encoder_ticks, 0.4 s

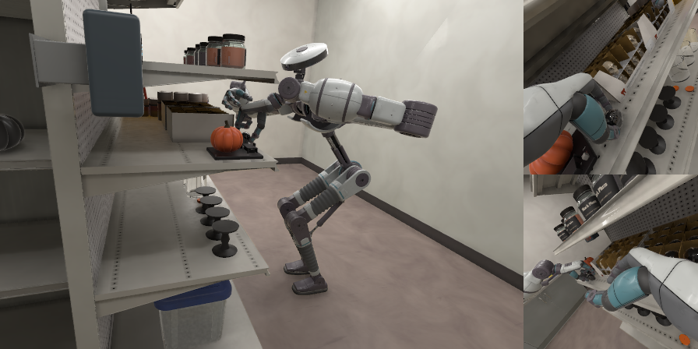R joints 96 55 -49 141 89 -41 73, 466 47 1083, -42 79 -44, 87 50 7, 60, tips 62 30 150, 30 90 154, 6 130 154. L joints 123 111 -75 141 88 -47 5, 502 415 996, 28 2 -96, -86 45 -24, 22, tips 21 -27 153, 23 -85 155, 9 -54 87. Torso joints 298. Camera 682 1632 1217, -20 -94 -29, -98 19 7
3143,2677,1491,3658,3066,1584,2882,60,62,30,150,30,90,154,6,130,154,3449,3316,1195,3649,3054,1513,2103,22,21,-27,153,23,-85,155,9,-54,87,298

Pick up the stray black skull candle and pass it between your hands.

3142,2676,1491,3657,3066,1584,2881,59,61,30,149,30,89,154,6,130,155,3485,3277,1252,3644,3210,1432,2030,7,23,-39,151,24,-73,152,9,-54,80,298
